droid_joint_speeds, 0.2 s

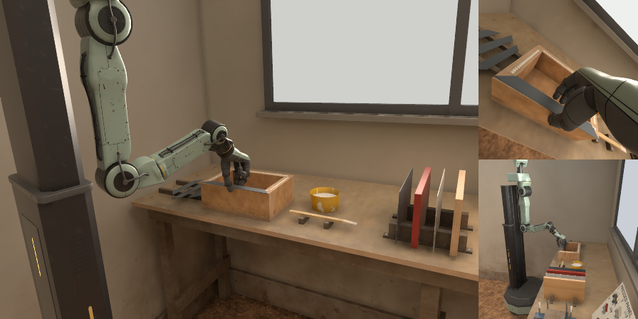R joints 6 -9 117 13 -72 -18, 511 18 118, 3 2 -100, 98 21 3, 37, tips 20 28 149, 31 84 150, 8 84 150, -14 50 72. Torso joints 784. Base. Camera -381 -963 580, 66 70 -27, 72 -69 -6

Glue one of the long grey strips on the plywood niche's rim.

[0.09, 0.07, 0.12, 0.08, -0.25, -0.02, 0.67, -0.006, 0.002, 0.000, 0.000, 0.000, 0.000, 0.000, 0.000, 0.000, 0.000, -0.008, 0.019, 0.000, 0.000, 0.000, 0.00]
